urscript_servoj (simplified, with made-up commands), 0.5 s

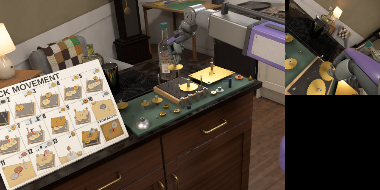R joints -23 100 134 1 -63 -1, 700 302 159, -1 0 -100, 91 42 -1, 0, tips 15 42 123, 16 63 122, 7 34 73, -8 29 65, -17 31 57. Torso joints 710. Base. Camera -411 626 599, 88 -13 -45, -21 -97 -12
servoj([-0.4082, 1.7373, 0.134, 0.0206, -1.1002, -0.0203])
rq_move(255)
set_thumb([0.015, 0.042, 0.123])
set_index([0.016, 0.063, 0.122])
set_middle([0.007, 0.034, 0.073])
set_ring([-0.008, 0.029, 0.065])
set_little([-0.017, 0.031, 0.057])
set_torso([0.710])
set_base([0.000, 0.000, 0.0000])

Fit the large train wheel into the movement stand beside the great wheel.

servoj([-0.3853, 1.7331, 0.135, 0.0220, -1.0944, -0.0357])
rq_move(254)
set_thumb([0.016, 0.052, 0.118])
set_index([0.017, 0.056, 0.120])
set_middle([0.007, 0.033, 0.072])
set_ring([-0.008, 0.029, 0.064])
set_little([-0.016, 0.031, 0.059])
set_base([0.000, 0.000, -0.0001])
